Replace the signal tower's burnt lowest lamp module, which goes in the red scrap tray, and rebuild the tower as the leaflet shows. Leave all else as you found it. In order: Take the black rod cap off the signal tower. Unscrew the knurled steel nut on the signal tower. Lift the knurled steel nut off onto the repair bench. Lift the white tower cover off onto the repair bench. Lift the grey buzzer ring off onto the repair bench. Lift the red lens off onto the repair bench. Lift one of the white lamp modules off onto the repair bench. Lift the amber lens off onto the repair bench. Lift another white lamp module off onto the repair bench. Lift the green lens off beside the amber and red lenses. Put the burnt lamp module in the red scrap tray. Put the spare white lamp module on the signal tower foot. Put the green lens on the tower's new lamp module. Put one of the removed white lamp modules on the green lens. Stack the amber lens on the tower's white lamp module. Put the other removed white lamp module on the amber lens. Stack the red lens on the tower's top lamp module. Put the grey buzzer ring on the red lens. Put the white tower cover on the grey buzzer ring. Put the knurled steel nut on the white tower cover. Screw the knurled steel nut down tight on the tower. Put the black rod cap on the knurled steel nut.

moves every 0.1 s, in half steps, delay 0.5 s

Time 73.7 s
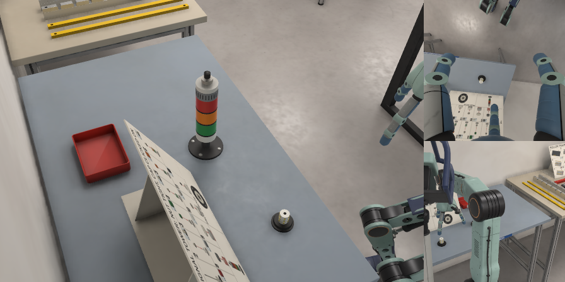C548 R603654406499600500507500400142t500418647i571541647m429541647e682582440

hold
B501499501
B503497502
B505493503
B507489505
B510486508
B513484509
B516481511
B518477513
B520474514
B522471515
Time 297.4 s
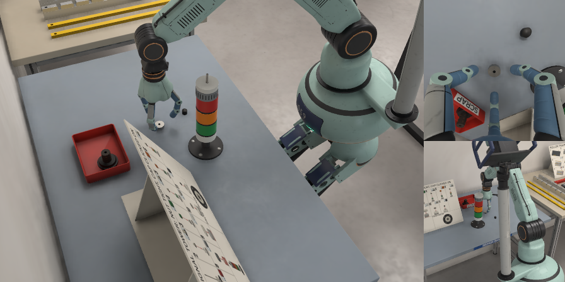C548 R464721474500600500575500434065t500460646i535520647m465520646e534611495

R502530504
R500530503t500505500i495497500m504498500
R500522500t500505500i495497500m504498500
R500512500t500505500m504498500
Rm504498500
Rt500504499i494497498m505497499
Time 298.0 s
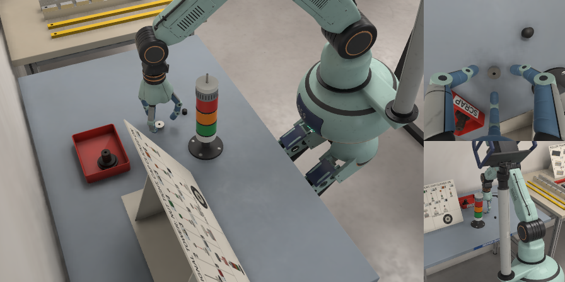C548 R464722474500600500575500434065t500460646i535520647m465520646e533612495

Rt500501500i499499500m502499500
Rt500504500i496498500m504498500
Ri497498501m503498501
Rt500504500m504498500
Rt500504500i496497500m504497500
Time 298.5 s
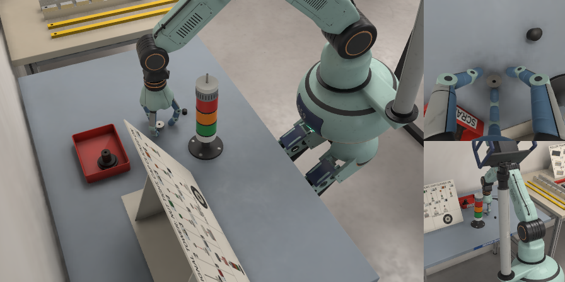C548 R465728474500600500575500434048t500469646i528516647m471517646e531614494

Rt500504501i495497500m504497500
Rt500504500m504497500
Rt500505500i495497500m504498500
Rt500505500i495497500m505498500
Rt500505500i495497500m505498500
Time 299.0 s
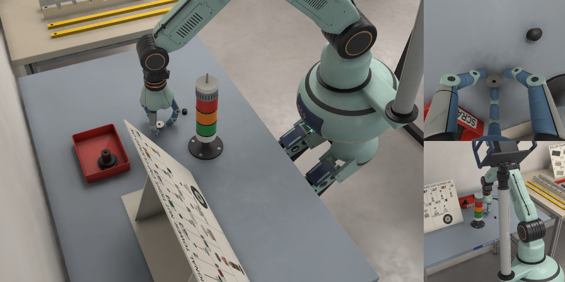C548 R465728474500600500575500434038t500473646i523513647m476514647e531614494

Rt500503499i496498498m504498498
Rt500508496i489494494m511493494
Rt500514493i482490489m518489490
Rt500515492i481489488m519489489
Ri482489489
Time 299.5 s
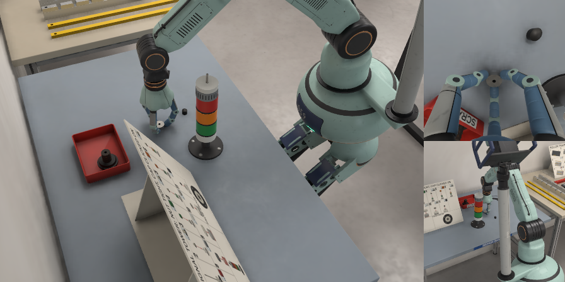C548 R465728474500600500575500434026t500479647i517510647m481511647e531614494

Rt500514493
hold
hold
R500480500500492500500
R501454498500484500500
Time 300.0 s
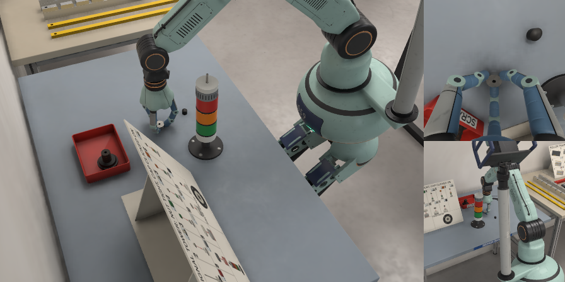C548 R465728474500600500575500434022t500481646i515509646m483510646e531614494

R505426497500476500500
R509404495500468500500
R518392491500464500500
R524392486500464500500
R531396482500464500500
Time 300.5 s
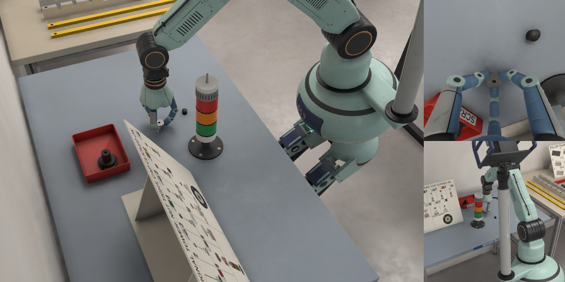C548 R465725474500600500578500438022t500481646i515509646m483510646e531613494

R535396480501462498500
R537398481500464497500
R538398482500464497500
R541398479500462500500
R546402476500462500500
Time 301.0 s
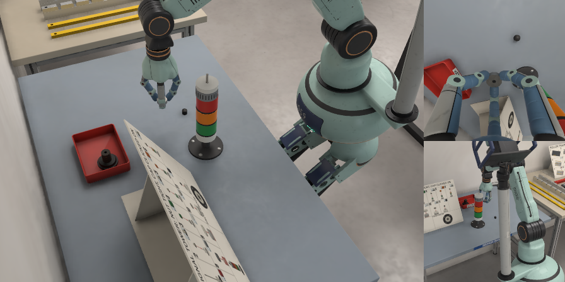C548 R469698472499600500593501464022t500481646i515509646m483510646e543602497

R557416469500464497500i483488490
R566428464500464497500
R569460464500470500500
R567490467500476500500
R544510479500486497500
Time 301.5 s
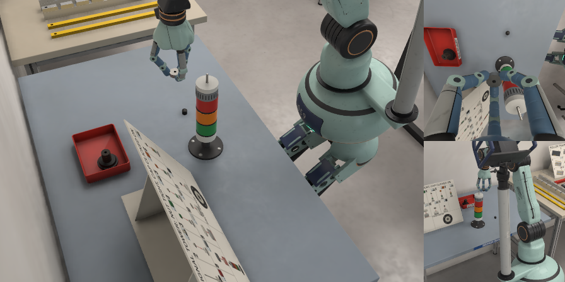C548 R479673467499600500600501495022t500481646i515509646m483510646e557592500

R520516488
R507514495
hold
hold
hold
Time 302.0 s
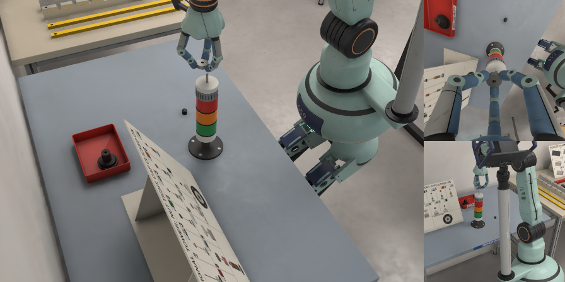C548 R497659458499600500597501526022t500481646i516509646m483510646e570587502

hold
R500500500
R501502498
R501506498
R500510500
R500512500
R500512500
R500510500
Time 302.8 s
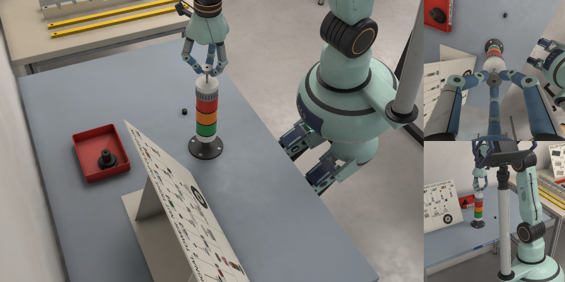C548 R499661457500600500596500526022t500481646i516509646m483510646e571586503

R500510500
R500510500
R500510500
R500512500
R500512500
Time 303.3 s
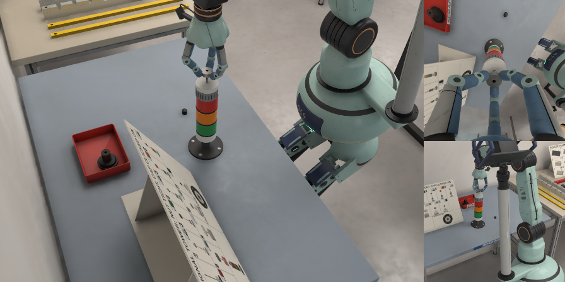C548 R499664457500600500596500526022t500481646i516509646m483510646e570586502

R500512500
R500510500
R500506500
R500500500
hold
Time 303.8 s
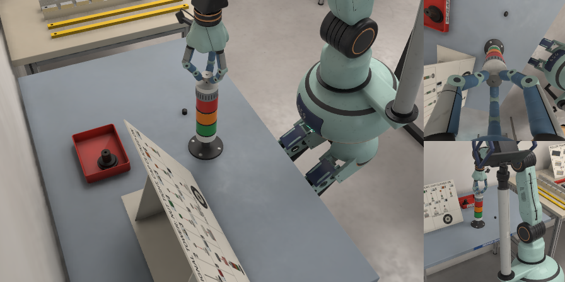C548 R499667457500600500596500526022t500481646i516509646m483510646e570587502

hold
hold
hold
hold
R500500500500526500500i482488489m517489490
R500500500500558500500
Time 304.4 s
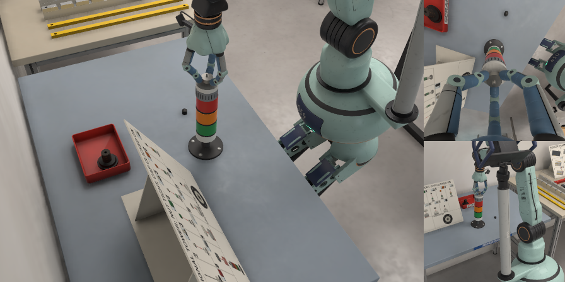C548 R499668457500600500596500526022t500481646i516509646m483510646e570587502

R500500500500584500500
R500500500500600500500
R500500500501608498500
R500500500501614498500
R499500502500612500500
R499500502500612500500
R500500500501612498500
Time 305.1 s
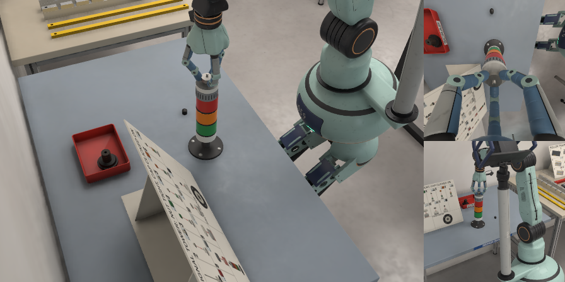C548 R499668457500600500598500480022t500481646i516508646m483510646e570587502

R500502500501612498500
R500500500500614500500
R502500501500612500500
R502502501501610498500
R500500500501612498500
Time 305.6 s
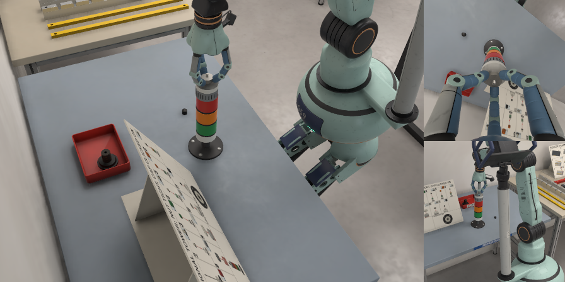C548 R499668457500600500532500405022t500481646i516508646m483510646e570587502

R502500501500610500500
R502502501502614501500
R502502501501612498500
R500500500501610498500i481490489m516489491
R500500500500612500500
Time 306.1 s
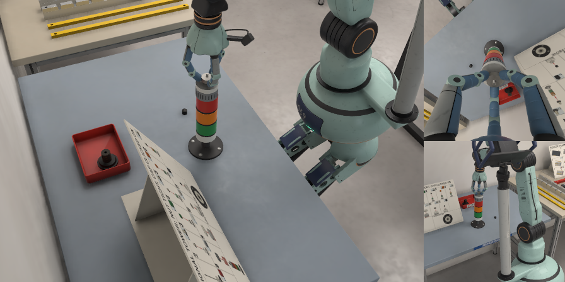C548 R499668457500600500434500425022t500481646i516508646m483510646e570587502

R502502501500610500500
R502502501500612500500
R500500500501614498500
R500500500501610498500
R500502500503610500500
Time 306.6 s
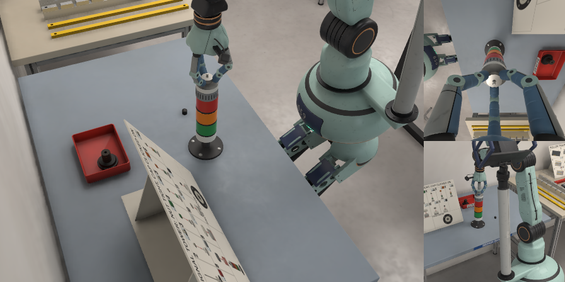C548 R499668457500600500402500520022t500481646i516509646m483510646e570587502

R501502498502612501500
R500500500500612500500
R500500500500612500500
R500502500501604498500
R500502500500566500500
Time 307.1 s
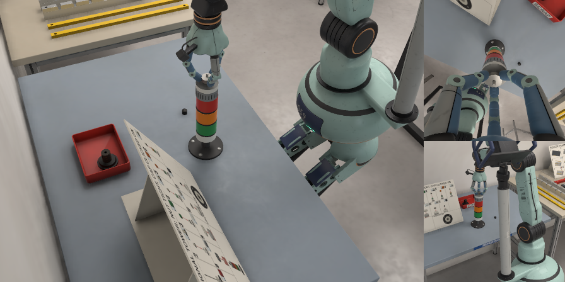C548 R499668457500600500468500595022t500481646i516509646m483509646e570587502

R500500500500524500500
hold
hold
R500500500500496500500t500507497i491494495m509494496
R498500499500488500500t500499500i500499500m501500500
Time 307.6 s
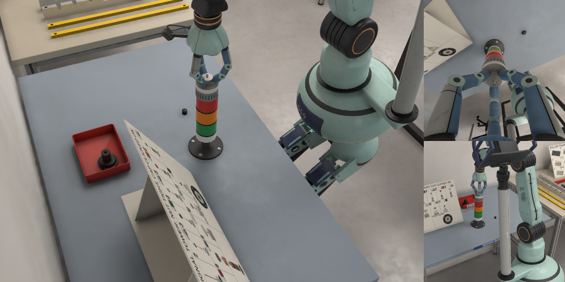C548 R499669457500600500561500580022t500481646i516509646m483509646e570587502

R498500499500472500500t500498500i502501500m498501500
R500500500500452500500t500496500i503501500m497502500
R500500500500424500500
R500500500499402502500t500499500
R500500500499392502500
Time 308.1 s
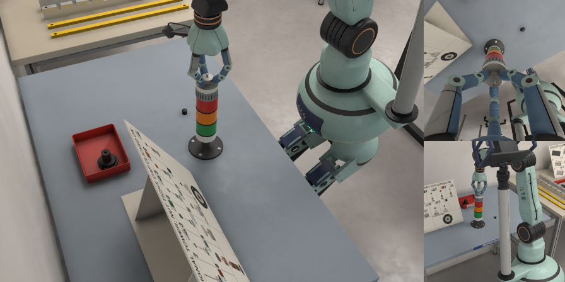C548 R499668457500600500562500578023t500480646i516509646m482509646e570587502

R500500500500388500500t500500501i502501500
R500500500500386500500t500499500
R498500499498390499500t500499500m500501500
R500500500498390499500t500499500i501501500
R500500500500388500500
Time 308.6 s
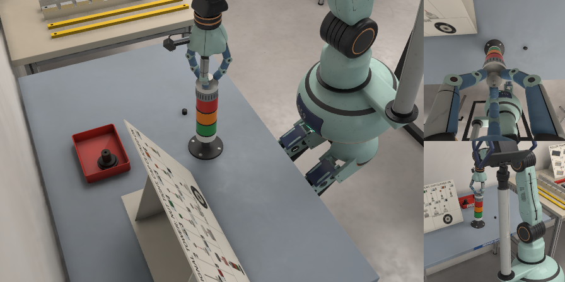C548 R499668457500600500503500600030t500477646i519511646m479511647e570587502

R500500500499390502500
R500500500498390499500
R500500500500390500500
R500500500500390500500
R500500500500388500500
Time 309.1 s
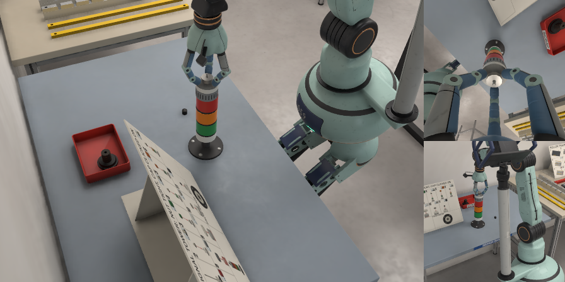C548 R499668457500600500414500551032t500476646i521512646m479512647e570587502

R500500500500390500500
R500500500498388499500
R500500500498388499500
R500500500499388502500
R500500500499390502500
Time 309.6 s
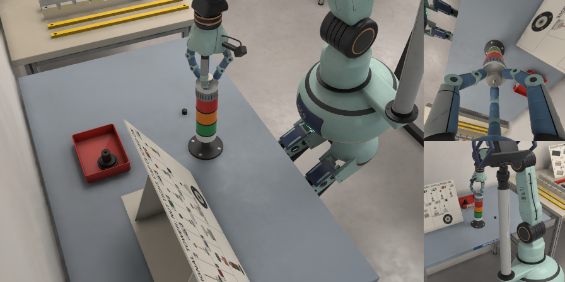C548 R499668457500600500412500452033t500476647i521512646m479512647e570587502

R500500500500390500500
R500500500500390500500
R500500500500390500500
R500500500500390500500
R500500500499390502500
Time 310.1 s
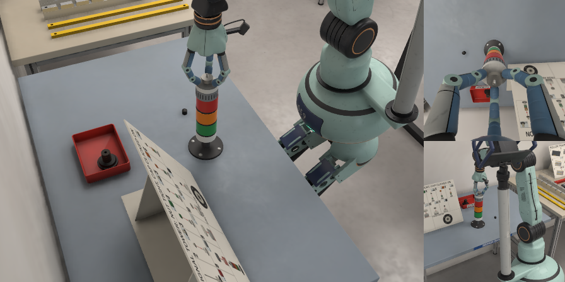C548 R499668457500600500498500400033t500476647i521512646m479512647e570587502

R500500500499388502500
R500500500500388500500
R500500500500398500500
R500500500500436500500
R500500500500476500500
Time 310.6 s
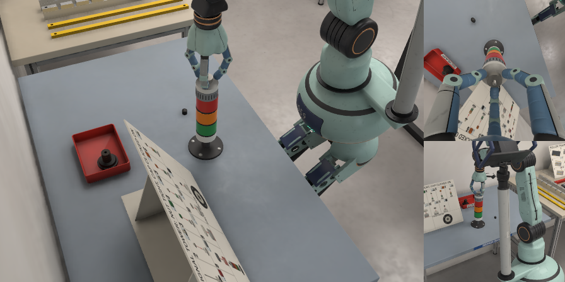C548 R499668457500600500585500447033t500476647i521512646m479512647e570587502

hold
hold
Rt500505500i496498500m504497500
hold
R500500500500504500500t500505500i496498500m504497500
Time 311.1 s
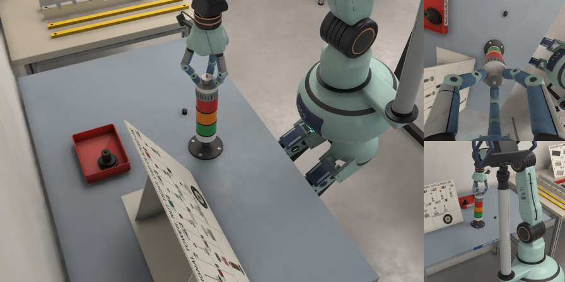C548 R499668457500600500597500524033t500476647i521512646m479512647e570587502

R500500500500510500500t500505500i496498500m501500500
R500500500500528500500t500503499i496498498m505497498
R500500500500550500500t500509496i489494494m512493494
R500500500500578500500t500513493i483491490m517489490
R500500500500598500500t500510495i487493493m513491493
R500500500500608500500t500510495i486493493m513490493
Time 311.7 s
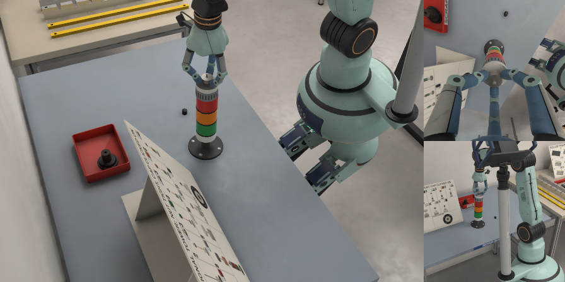C548 R499668457500600500597500525026t500480647i519511647m482511647e570587502

R500500500500612500500t500512494i485492492m515489492
R500500500501612498500t500514493i483491490m516488490
R500498500501610498500i482490490m517488490
R500498500500610500500
R500498500500610500500
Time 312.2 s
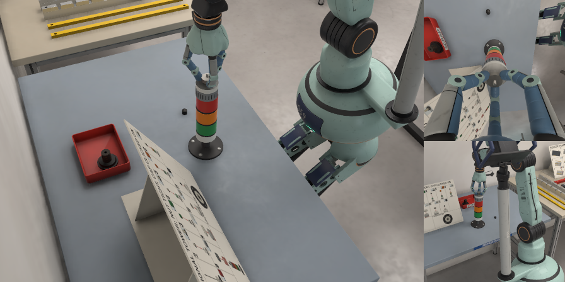C548 R499669457500600500595500469023t500482646i517510646m484511646e570587502

R500500500501612498500
R500500500501612498500
R500498500500612500500
R500498500500612500500
R500500500500610500500
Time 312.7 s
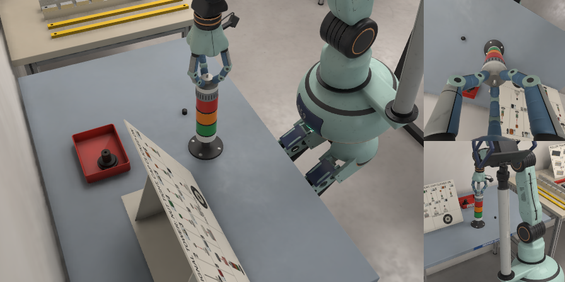C548 R499669457500600500521500402022t500481646i517509646m484510646e570587502

R500500500500612500500
R500498500501610498500t500515493i483491491m516487490
R500500500501610498500
R500500500500612500500
R500498500500610500500
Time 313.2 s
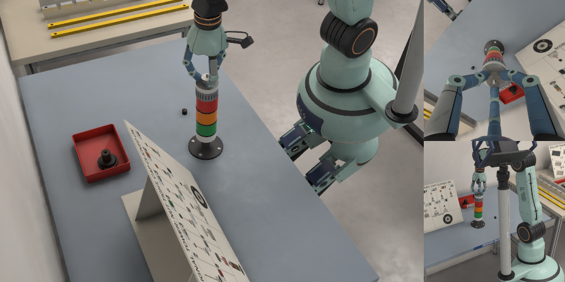C548 R499669457500600500426500433022t500481646i517509646m484510646e570587502

R500500500500612500500
R500500500502614501500
R500498500502610501500
R500500500501614498500
R500500500500612500500
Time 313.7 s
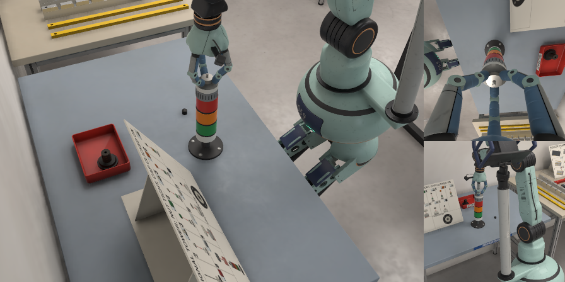C548 R499669457500600500404500530022t500481646i516510646m484510646e570587502

R500500500500612500500
R500500500500610500500
R498500499501604498500
R500500500501566498500
hold
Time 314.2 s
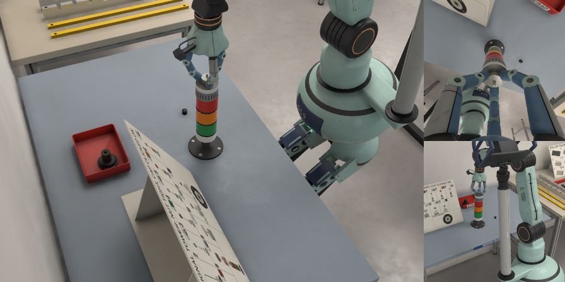C548 R499669457500600500478500598022t500481646i516510646m483509646e570587502

Rt500513494i487491493m514489492
Rt500510495i490493495m511490494
Rt500508496i492494496m508493495
R498498499502496501500t500503499i497498499m503498499
R498498499502488501500t500499500i501501500m500501500
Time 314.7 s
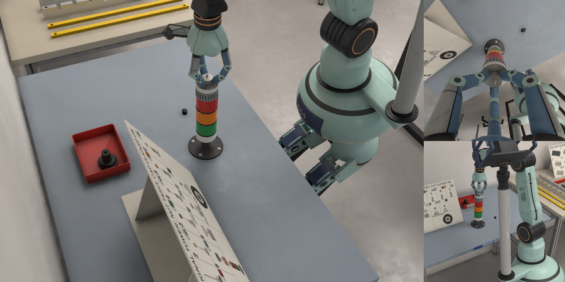C548 R499669457501600500563500578022t500481646i516510646m483509646e569587502

R500498500499472502500t500497500i502502500m498502500
R500500500497452500500t500497500i503501500
R500500500500424500500
R500500500500402500500m499501500
R500500500500390500500t500499500m499501500
R500500500500388500500t500499500i501500500m499501500
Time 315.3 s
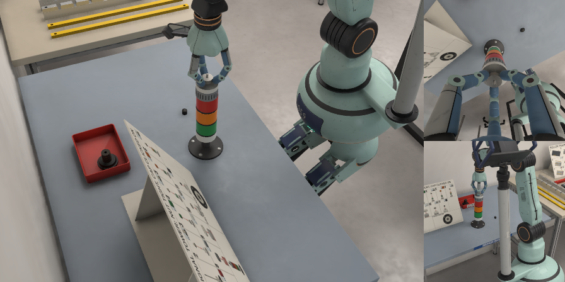C548 R499669457500600501561499579025t500480646i517511646m482510647e569587502

R500500500500390500500t500499500
R500500500498388499500t500499500m499500500
R500500500498388499500
R500500500499390502500
R500500500499390502500i501500500
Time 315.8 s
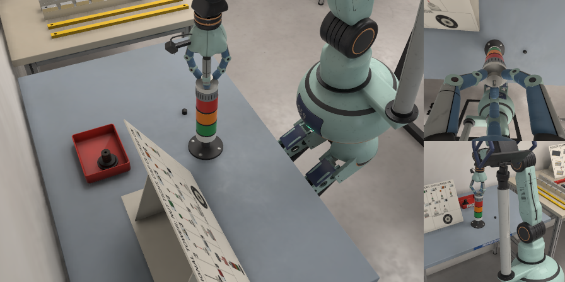C548 R499669457500600500491500600030t500477646i520512646m480512646e570587502

R500500500500390500500
R500500500500388500500
R500500500500388500500
R500500500500388500500
R500502500500390500500
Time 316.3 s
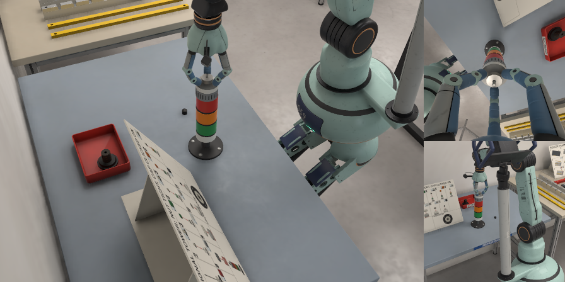C548 R499669457500600500409500542032t500476646i520512646m479512647e570587502

R500500500500392500500
R500500500500390500500
R500500500500390500500
R500500500500388500500
R500500500500390500500
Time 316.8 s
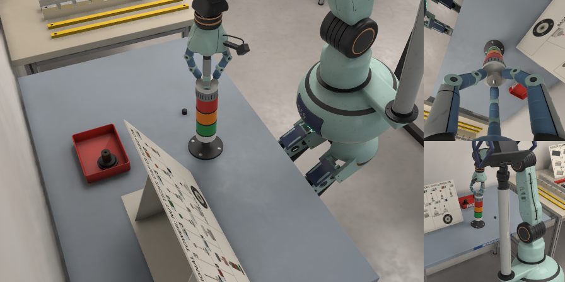C548 R499669457500600500418500442033t500476646i521512646m479512647e570587502

R500500500500390500500
R500500500500388500500
R500500500500388500500
R500500500500390500500
R500500500498390499500
